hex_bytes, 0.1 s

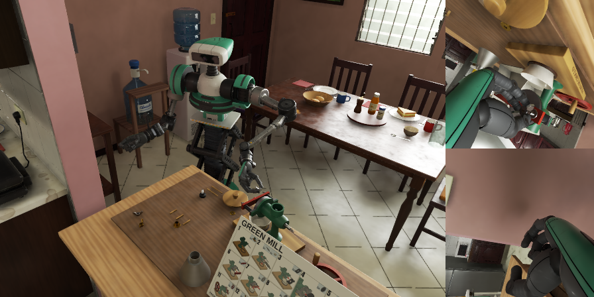R -459 845 1376, -16 -11 -98, -92 36 11, 19, tips 17 23 106, 17 70 107, 6 44 74, -10 40 66, -22 39 59. L 192 885 1116, 60 3 -80, 66 -58 48, 9, tips 15 -33 124, 24 -56 125, 6 -57 125, -10 -42 57, -22 -41 51. Base. Camera 1026, 2 52 85, 100 -4 0

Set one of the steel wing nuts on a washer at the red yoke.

800800800800800800CE6800800800800800800800800800800800800800800800800800800800800800FFF800800800800800800800800800800800800800800800800800800
